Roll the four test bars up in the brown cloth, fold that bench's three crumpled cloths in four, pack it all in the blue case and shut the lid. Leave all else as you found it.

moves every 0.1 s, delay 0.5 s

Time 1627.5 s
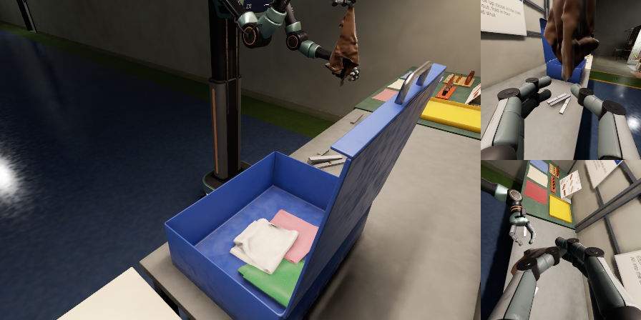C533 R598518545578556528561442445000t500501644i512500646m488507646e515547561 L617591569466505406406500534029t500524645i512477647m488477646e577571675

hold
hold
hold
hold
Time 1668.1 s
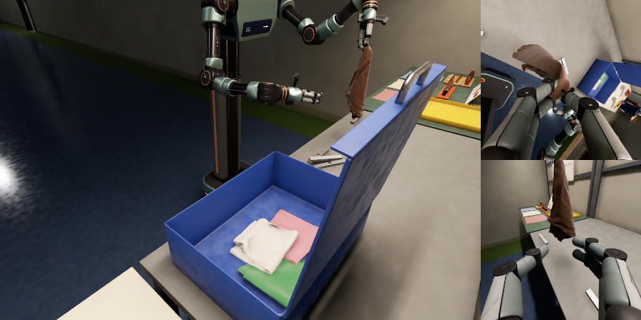C533 R578602538591518537537500407036t500473645i512525646m488526647e467596572 L628559561488585450493449415000t500490640i512501645m488504643e592558636

hold
hold
hold
hold
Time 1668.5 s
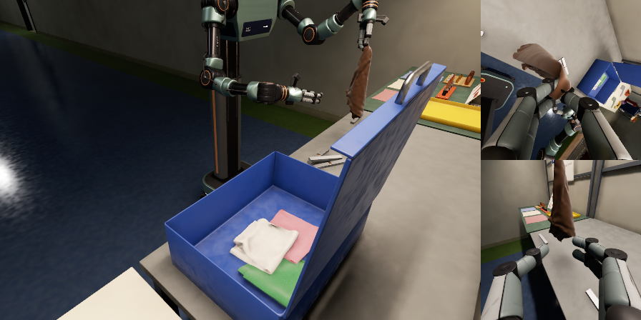C533 R578602538591518537537500407036t500473645i512525646m488526647e467596572 L628559561488585450493449415000t500490640i512501645m488504643e592558636

Li500518489
hold
hold
hold
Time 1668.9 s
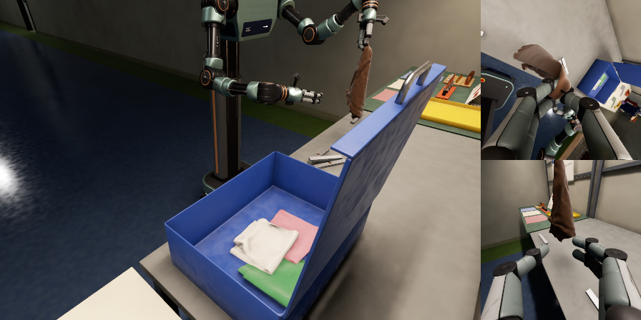C533 R578602538591518537537500407036t500473645i512525646m488526647e467596572 L628559561488585450493449415000t500490640i512501644m488504643e592558636

hold
hold
hold
hold
hold
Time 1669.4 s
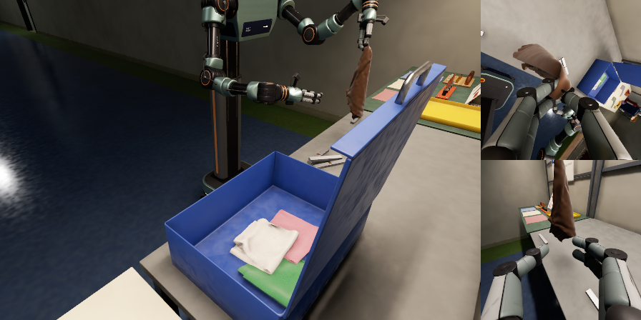C533 R578602538591518537537500407036t500473645i512525646m488526647e467596572 L628559561488585450493449415000t500490640i512501645m488504643e592558636

hold
hold
hold
hold
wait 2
